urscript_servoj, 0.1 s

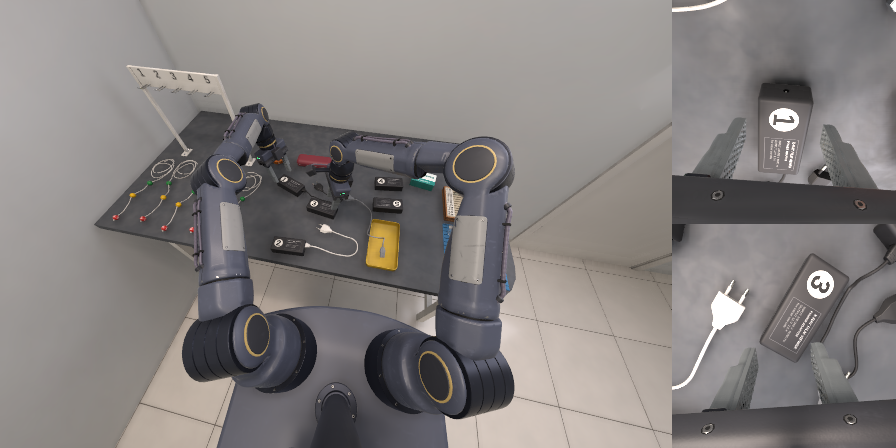R joints -12 60 29 74 -40 61 -60, 523 76 87, 1 18 -98, 93 36 7, 45. L joints 15 72 20 24 -26 92 -124, 654 291 58, -13 -23 -96, 88 -48 0, 63. Torso joints 488. Camera 44 9 688, 54 6 -84, 11 -99 0
servoj([-0.2078, 1.0543, 0.5112, 1.2839, -0.6946, 1.0689, -1.0402]) # right
rq_move(151) # right
servoj([0.2587, 1.2516, 0.3489, 0.4177, -0.4592, 1.6043, -2.1651]) # left
rq_move(108) # left
set_torso([0.488])

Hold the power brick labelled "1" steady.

servoj([-0.2578, 1.1053, 0.4876, 1.1842, -0.6831, 1.0745, -0.8968]) # right
servoj([0.2585, 1.2518, 0.3490, 0.4166, -0.4590, 1.6055, -2.1653]) # left
